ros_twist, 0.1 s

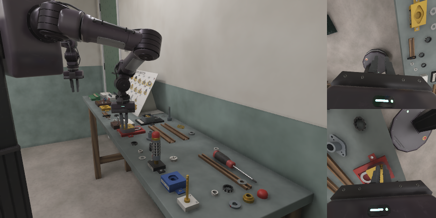R 382 -132 48, 0 0 -100, -77 64 0, 8. L 381 362 171, 0 0 -100, 77 -64 0, 18. Base. Camera -245 -999 411, 70 67 -26, 69 -72 -1

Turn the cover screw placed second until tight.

right_twist: {linear: {x: 0.000, y: 0.000, z: 0.000}, angular: {x: 0.04, y: -0.04, z: -0.77}}
right_gripper: {position: 0.000}
left_twist: {linear: {x: 0.000, y: 0.000, z: 0.000}, angular: {x: 0.00, y: 0.00, z: 0.00}}
left_gripper: {position: 0.018}
cmd_vel: {linear: {x: 0.000, y: 0.000}, angular: {z: 0.00}}
